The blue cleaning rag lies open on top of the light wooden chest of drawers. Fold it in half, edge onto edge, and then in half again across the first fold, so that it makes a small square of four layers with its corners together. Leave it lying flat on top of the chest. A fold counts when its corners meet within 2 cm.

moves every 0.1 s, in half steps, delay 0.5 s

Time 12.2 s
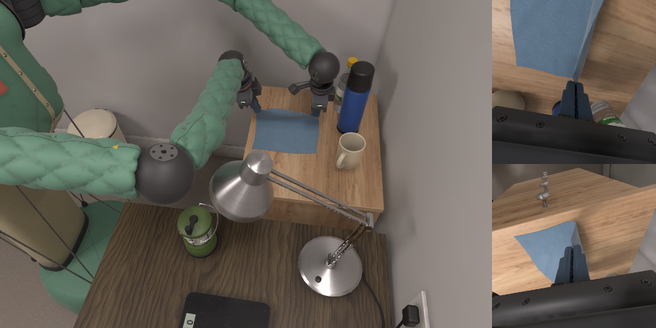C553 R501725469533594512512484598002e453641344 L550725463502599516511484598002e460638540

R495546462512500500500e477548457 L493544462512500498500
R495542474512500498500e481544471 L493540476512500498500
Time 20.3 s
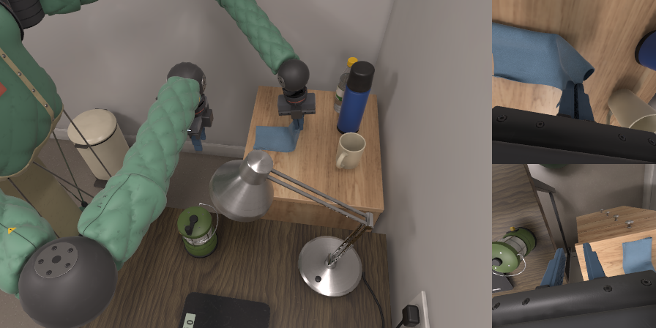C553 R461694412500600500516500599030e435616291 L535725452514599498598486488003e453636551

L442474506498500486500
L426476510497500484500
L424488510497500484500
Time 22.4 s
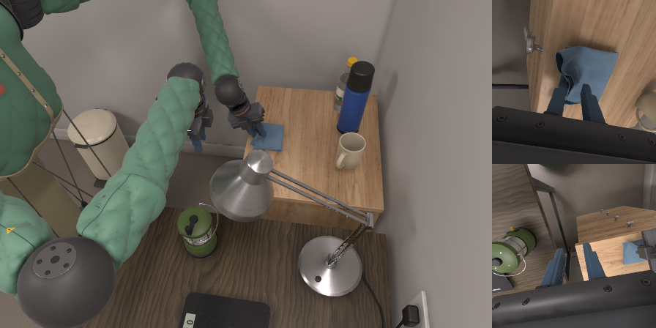C553 R461694412500600500516500599030e435617291 L503739457542591495590458490024e438645570

L501500542505500532500
L503520534503500528500e514498486
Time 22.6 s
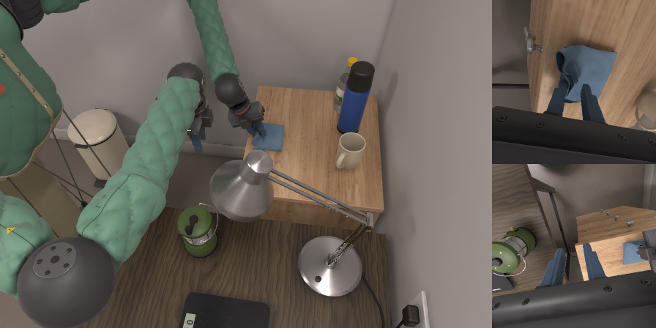C553 R461694412500600500516500599030e435617291 L503737458539592495592461489024e438643571

L501534520503500518500
L498536506
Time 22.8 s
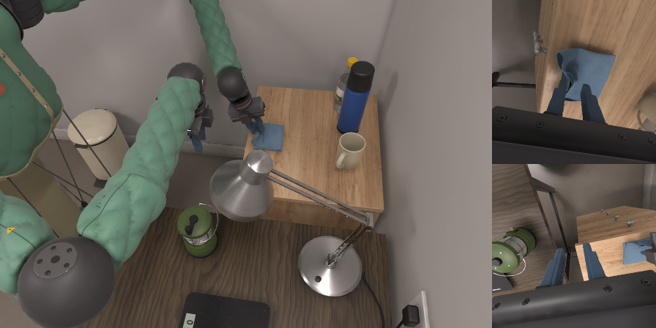C553 R461694412500600500516500599030e435617291 L502733461530595496595470489012e437640572

L496532500
L498520498
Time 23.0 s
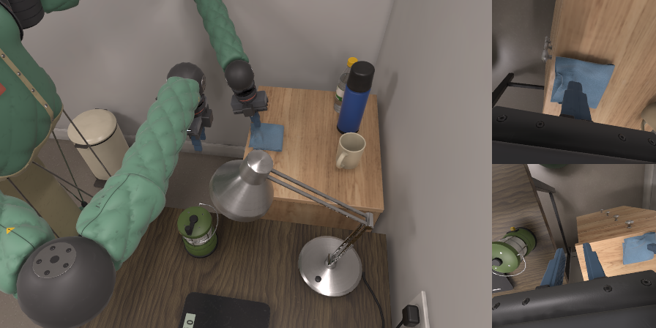C553 R461694412500600500516500599030e435617291 L502733465518598498598482488000e437638573

L498498498
L500480494
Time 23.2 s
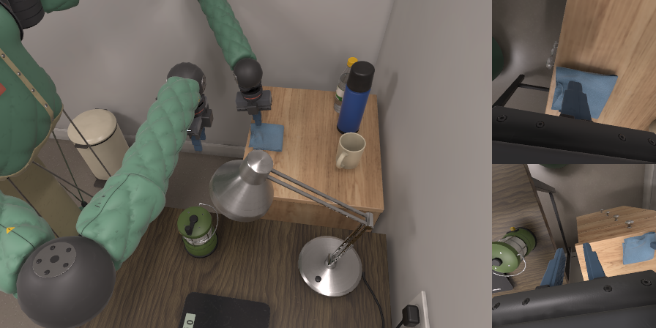C553 R462694412500600500516500599030e435617291 L502737468511599498599489488000e437638572

L505458468
L510450438e541492455
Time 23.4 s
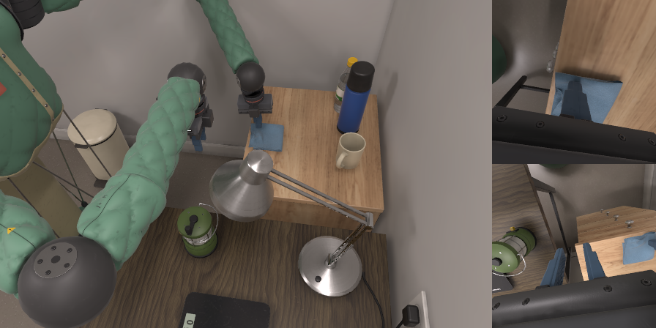C553 R462694412500600500516500599030e435617291 L502741468510599499599490488000e438640572

L509468416e552498438
L503498416e552514430
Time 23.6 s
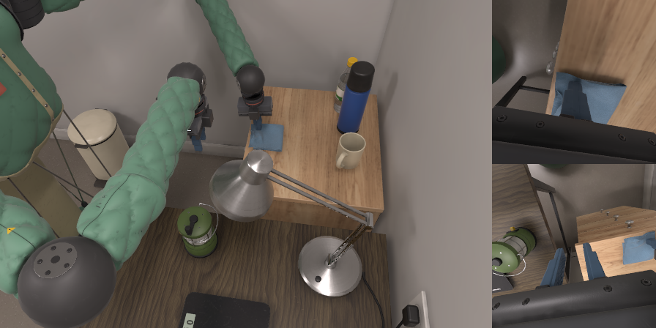C553 R461694412500600500516500599030e435617291 L502741468510599499599490488000e438641571

L490520442e532522453
L477526475
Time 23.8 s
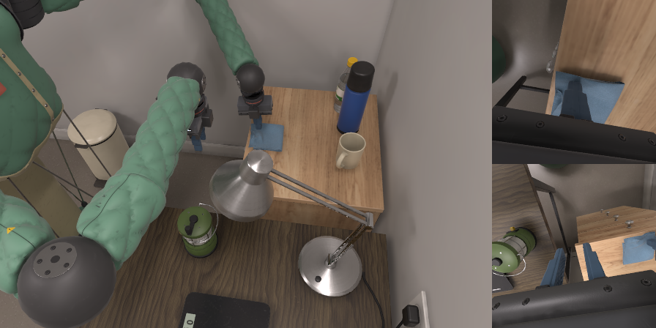C553 R461694412500600500516500599030e435617291 L503738466510599499599490488000e439640570

L472528493
L478522497
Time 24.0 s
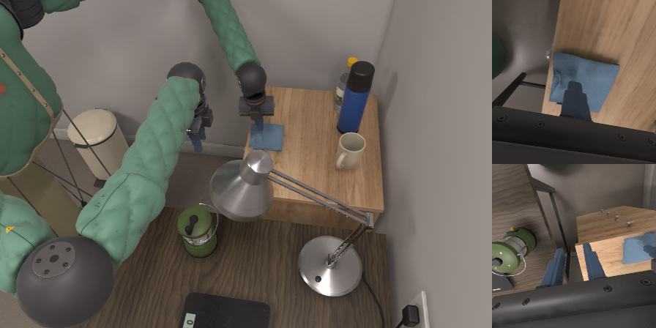C553 R461694412500600500516500599030e435617291 L504734457510599499599490488000e444639565

L488516496
R498498498 L494510496
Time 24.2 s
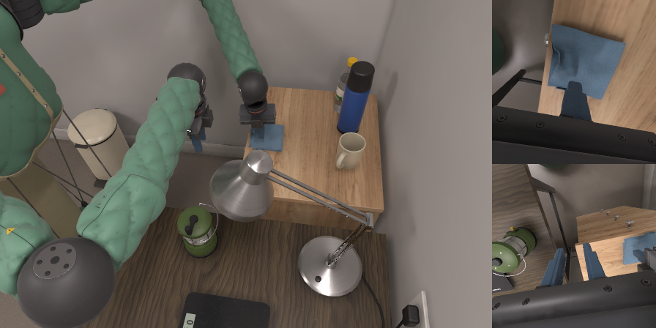C553 R462694412500600500516500599030e435617291 L504736450510599499599490488000e447640560

L496500496
L498488498500500500520
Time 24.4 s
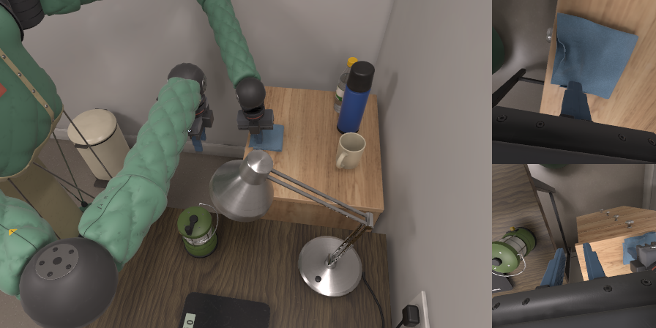C553 R462694412500600500516500599030e435617291 L501739449510599499599490488000e447642559

L496466500500500504500
L494444502500500510539
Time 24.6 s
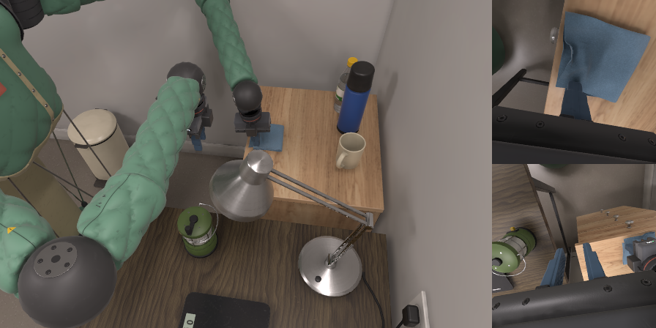C553 R461694412500600500516500599030e435617291 L500742449510599499599490488000e447643559

L496416506500500512500e506464500
L500400510502500510520e504456504
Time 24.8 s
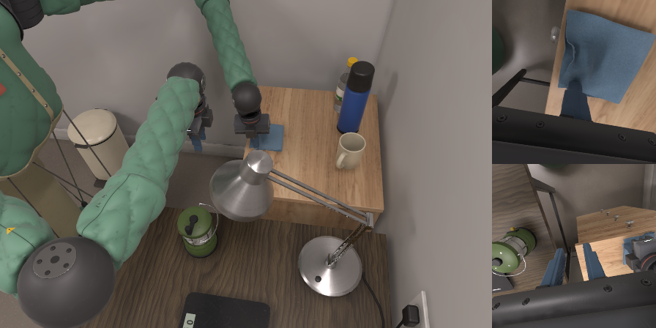C553 R461694412500600500516500599030e435617291 L499742449510599499599490488000e447644559

L513400520502500510500e500458508
L521416531502500512520e500470504
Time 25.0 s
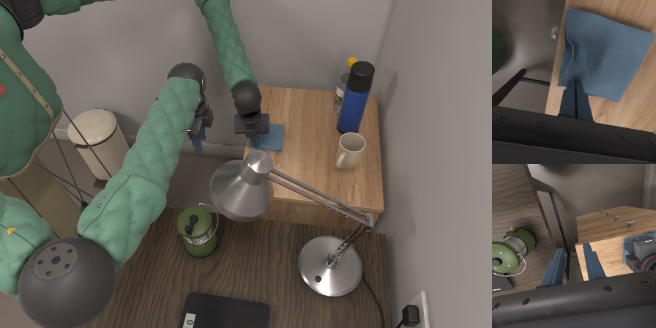C553 R462694412500600500516500599030e435617291 L499740449509600499599491488020e447643559

L527436537502500512500e498476506
L523456531500500512500
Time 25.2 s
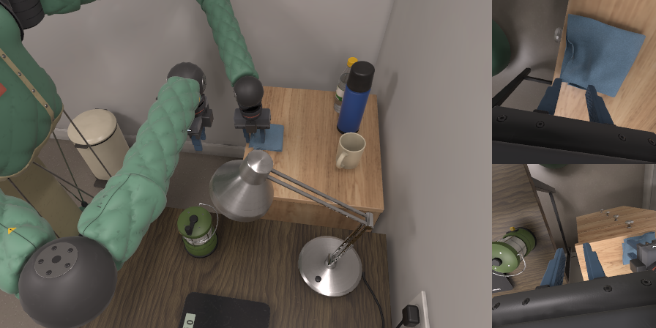C553 R461694412500600500516500599030e435617291 L499732450505600499599495488040e447639561

R498498498 L513478518
hold
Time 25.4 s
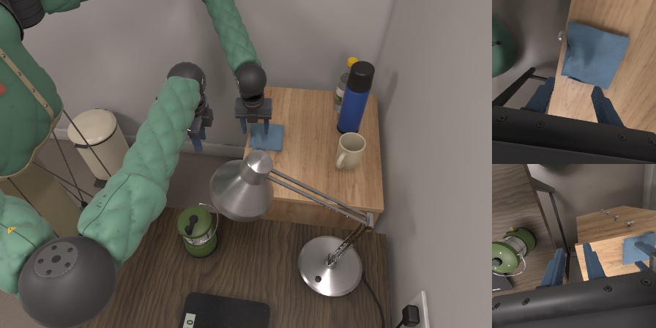C553 R461694412500600500516500599030e435617291 L500722452502600500599498488060e446634562

hold
hold
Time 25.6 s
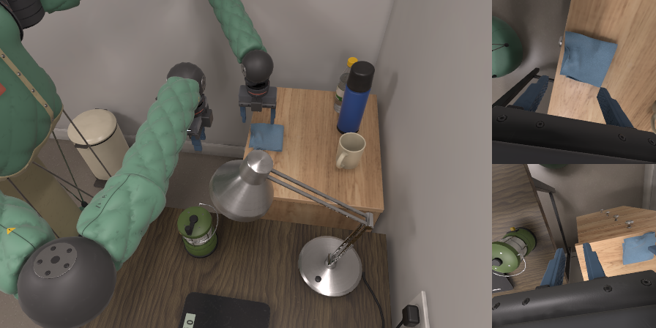C553 R461694412500600500516500599030e435617291 L504714457496600500599504488080e445630564

hold
hold
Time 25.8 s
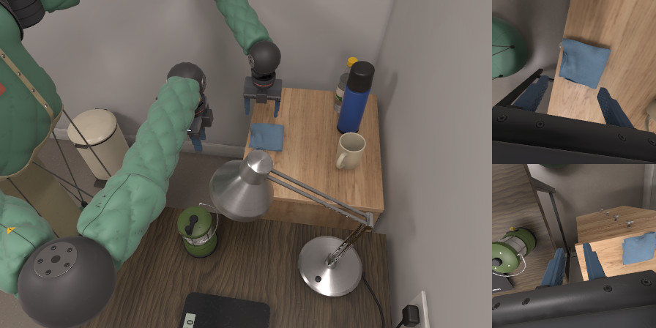C553 R462694412500600500516500599030e435617291 L505712458494600500599506488080e445629564

L500498498
L500500498
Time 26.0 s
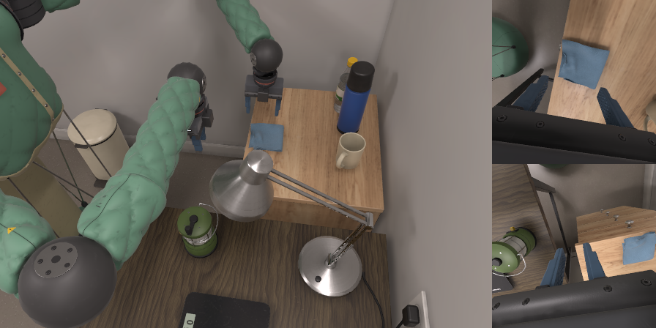C553 R461694412500600500516500599030e435617291 L505712458494600500599506488080e445629564

hold
hold
hold
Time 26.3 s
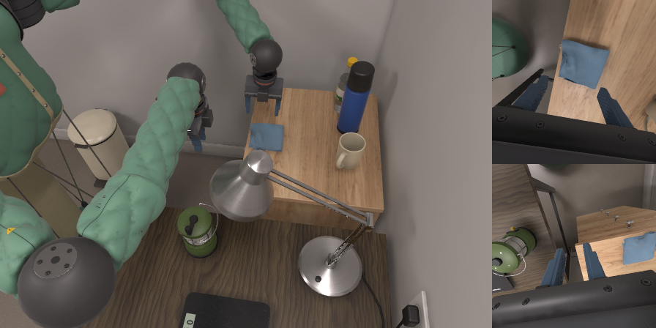C553 R461694412500600500516500599030e435617291 L505712458494600500599506488080e445629564

L486514500500500494480
L474538505500500486460
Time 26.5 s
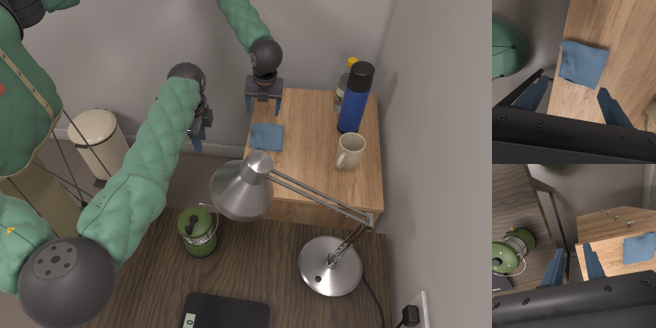C553 R461694412500600500516500599030e435617291 L505712458494600500599506488080e445630564

L462564507499500482460
L460580507497500482467
L468590505497500484500e490538506
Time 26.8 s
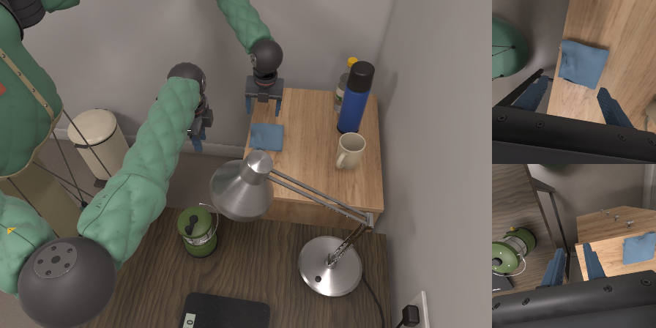C553 R461694412500600500516500599030e435617291 L505713458494600500599506488080e445630564

L478590503498500486500
L488570500500500490500
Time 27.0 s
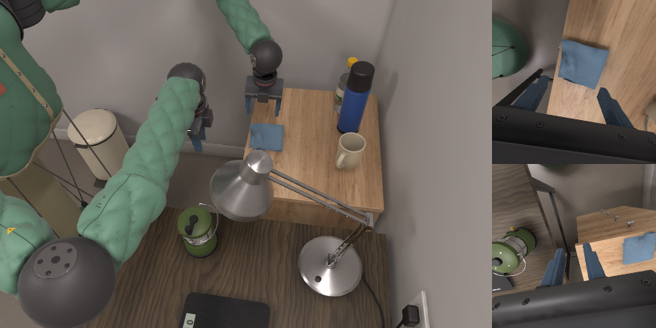C553 R461694412500600500516500599030e435617291 L503717459498600500599502488063e444631566

L494546498
L498524498
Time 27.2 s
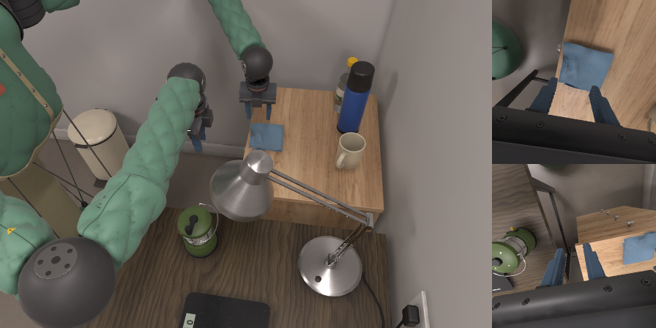C553 R461694412500600500516500599030e435617291 L499725459505600499599495488040e441635568

L498514500
L498508500
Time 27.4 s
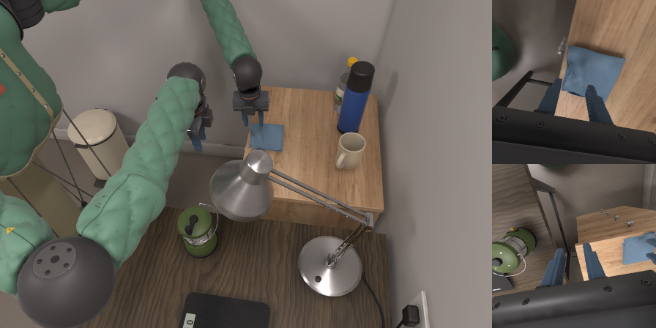C553 R461694412500600500516500599030e435617291 L497735460510599498599490488030e440639569

L498504498500500500492
L500500498
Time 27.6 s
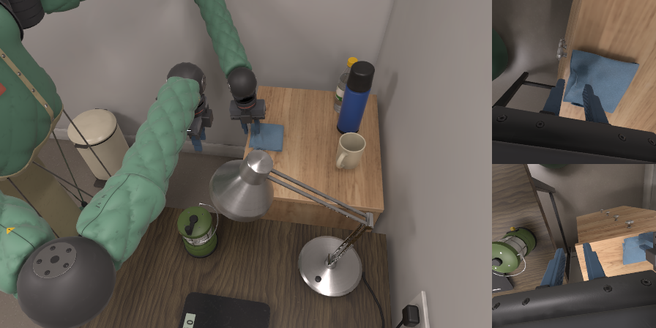C553 R462694412500600500516500599030e435617291 L496740460512599499599488488030e440641568

L504498498500500500489
L506498498
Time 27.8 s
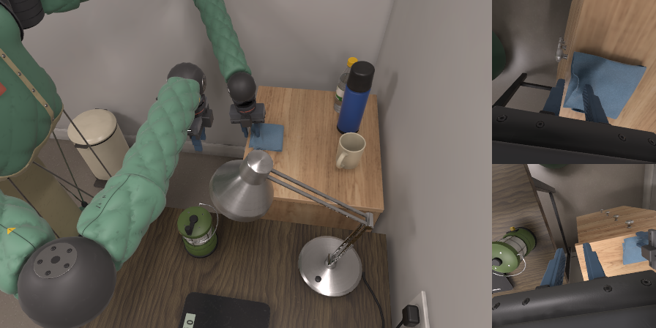C553 R462694412500600500516500599030e435617291 L496742460512599499599488489030e440642568

L504498498500500500493
L506498498
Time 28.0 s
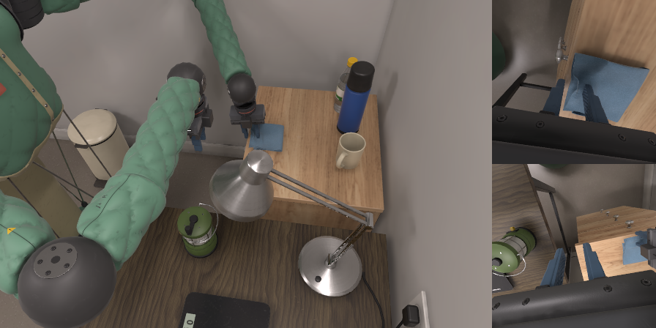C553 R461694412500600500516500599030e435617291 L496743460512599499599488489030e440643568

L506498498
L506498498
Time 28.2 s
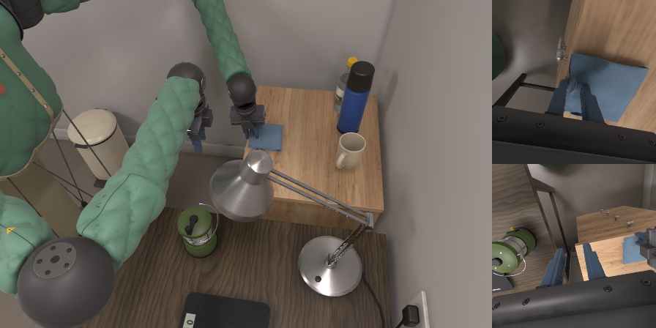C553 R461694412500600500516500599030e435617291 L497743460512599498599488489015e440643568

L504496498
L502494498
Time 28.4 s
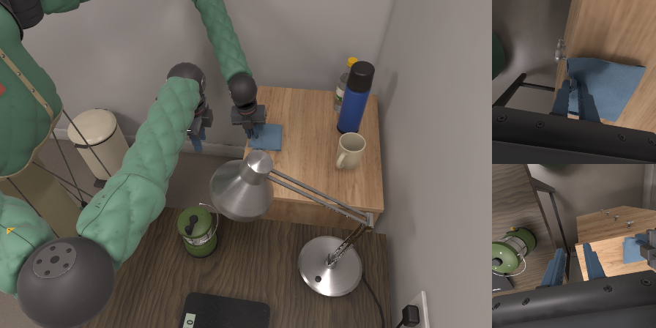C553 R461694412500600500516500599030e435617291 L497743460512599498599488489007e441643568

L500492498500500498495
L502484498500500496500
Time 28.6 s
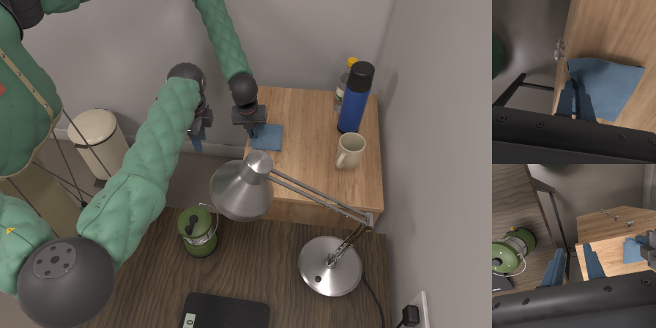C553 R461694412500600500516500599030e435617291 L498743460512599498599488489007e441643567

L504474498500500492500
L512468494497500482500
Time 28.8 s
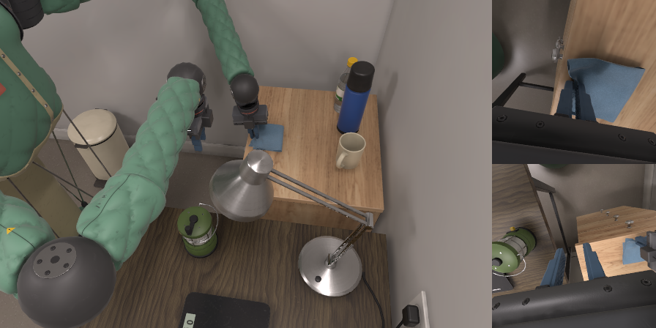C553 R461694412500600500516500599030e435617291 L499743460512599498599488489007e441643567

L518470491497500474500e500492502
L524476491497500472500e502498498
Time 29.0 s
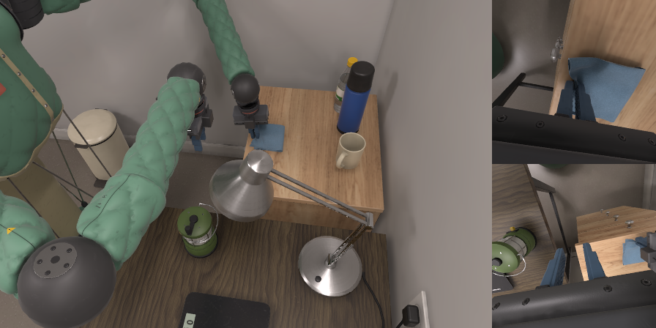C553 R461694412500600500516500599030e435617291 L499743460512599498599488489006e441643567

L528484489497500472500
L528494489497500474500
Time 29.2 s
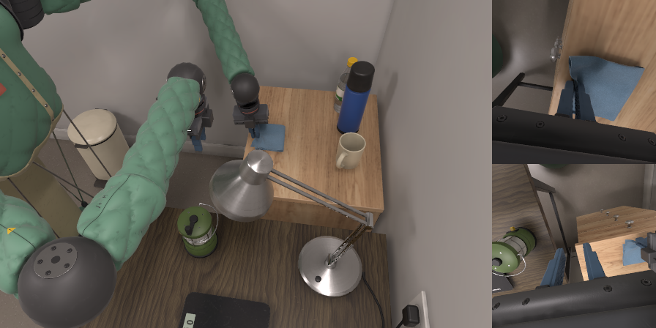C553 R462694412500600500516500599030e435617291 L500741460514599498598486489003e441642568

L524500491497500478500
L514500494
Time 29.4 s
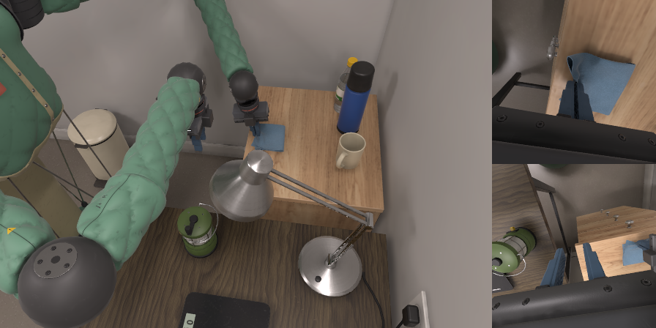C553 R461694412500600500516500599030e435617291 L502738459523597497597476489003e440641569

hold
hold
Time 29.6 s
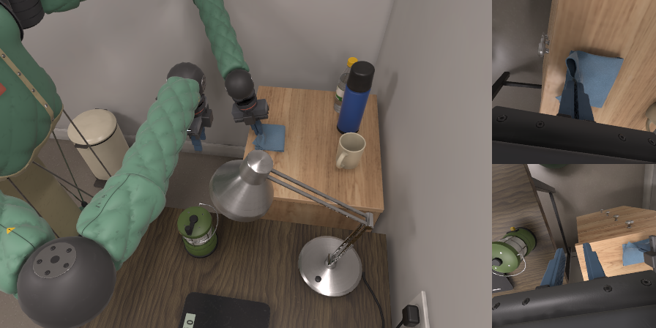C553 R461694412500600500516500599030e435617291 L504736458530595496595469489003e440641569

hold
L488498500500500494500
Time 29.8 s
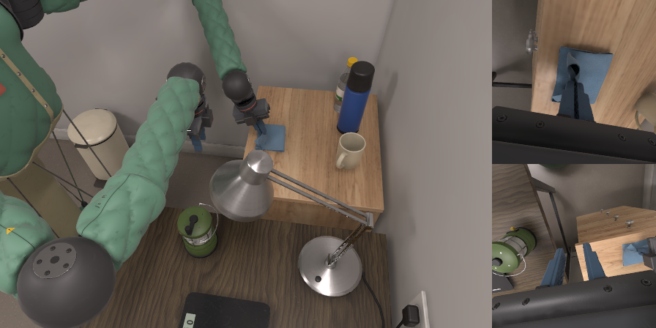C553 R461694412500600500516500599030e435617291 L507736457539592495592461489003e439642569

L478500503500500492500
L474502503500500494500
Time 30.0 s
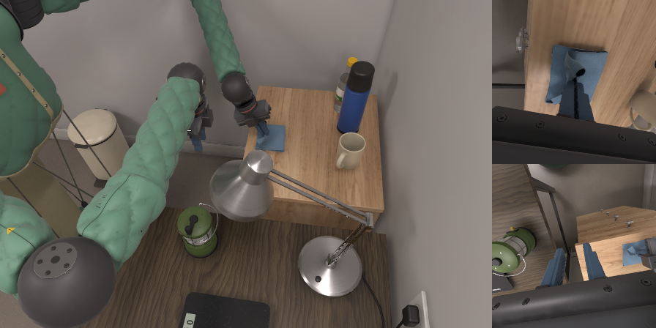C553 R462694412500600500516500599030e435617291 L509737457542591495590458490003e439643569

L476506501
L478510499
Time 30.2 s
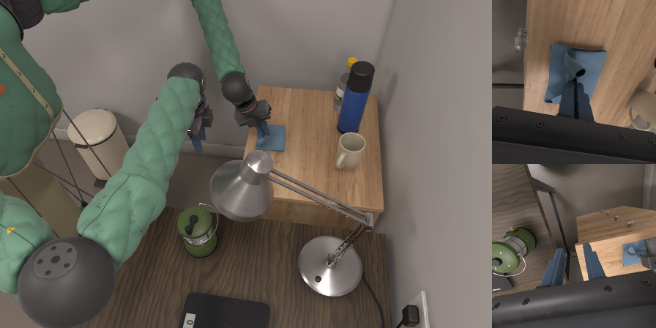C553 R461694412500600500516500599030e435617291 L509736457542591495590458490003e439643569

L482510499
L490504500
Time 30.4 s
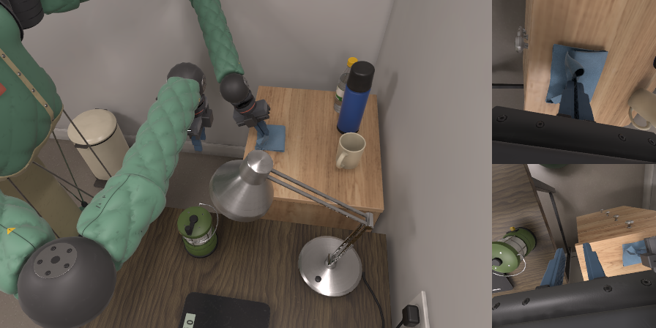C553 R461694412500600500516500599030e435617291 L507737457544590495589456490003e438644570

L496500500
hold
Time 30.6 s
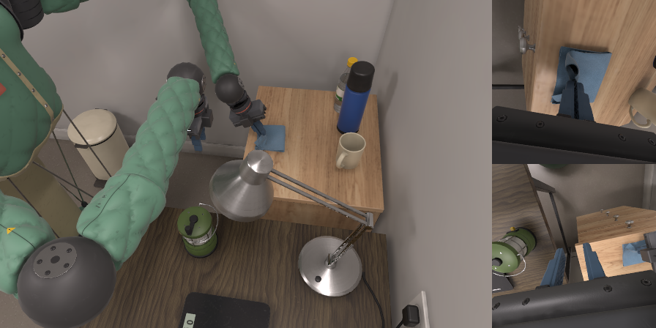C553 R461694412500600500516500599030e435617291 L504737457545589495589455490003e437644571

hold
L498500496
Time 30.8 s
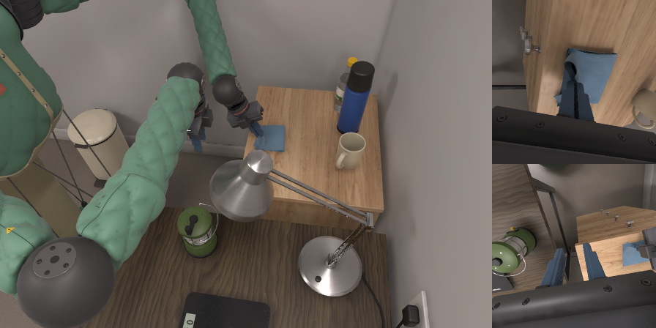C553 R461694412500600500516500599030e435617291 L502739457545589495589455490003e437645571

L498502494500500500510
L498500496500500500509
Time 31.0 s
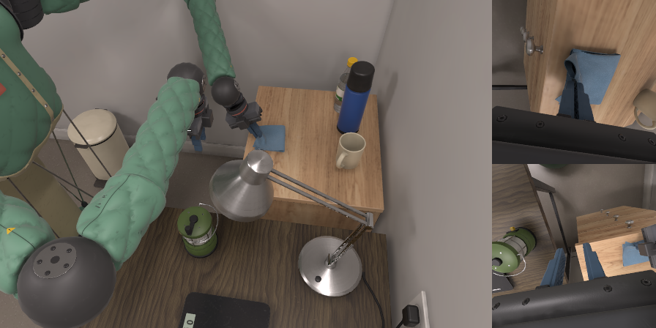C553 R461694412500600500516500599030e435617291 L502739458545589495589455490003e437645571

L498496498500500498514
L498494498
L498492498
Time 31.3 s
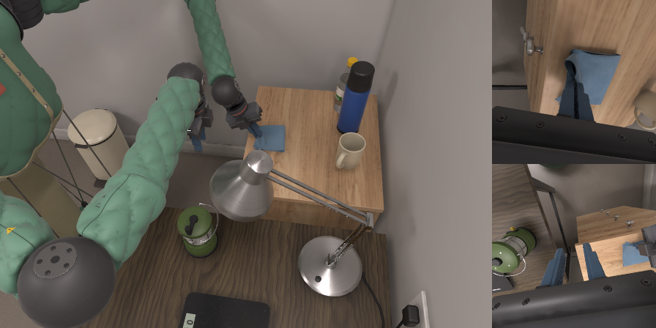C553 R461694412500600500516500599030e435617291 L502740457545589495589455490003e437646571

L498490498
L494486500500500502500
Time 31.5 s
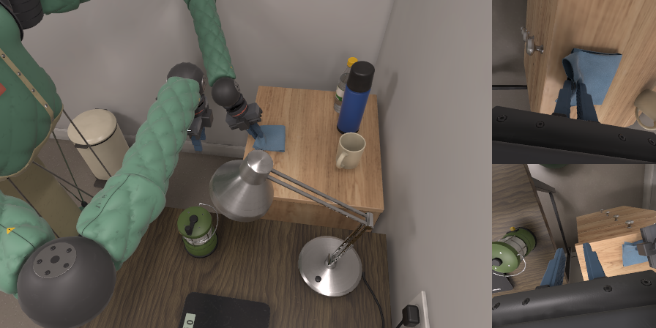C553 R461694412500600500516500599030e435617291 L502740457545589495589455490013e437646571

L490474500502500514500e514476492
L488462500505500526500e520466487
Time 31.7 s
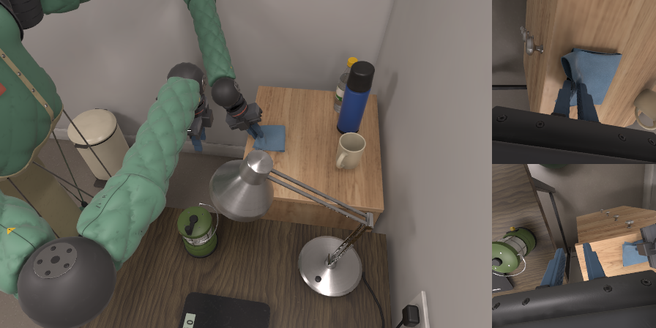C553 R461694412500600500516500599030e435617291 L502740457545589494588454490019e437646571

L496456498505500532500
L502462498503500534500
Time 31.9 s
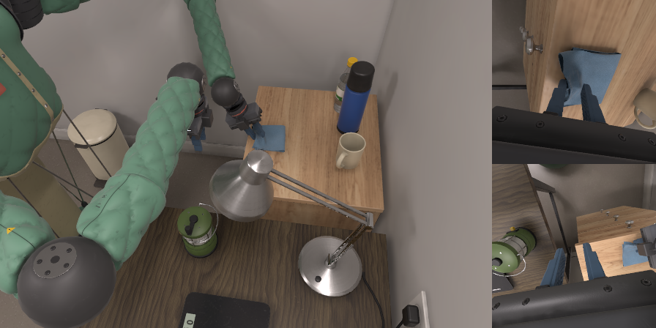C553 R461694412500600500516500599030e435617291 L502739457545589494588454490024e437646571

L510468496503500534500
L512478498503500532500
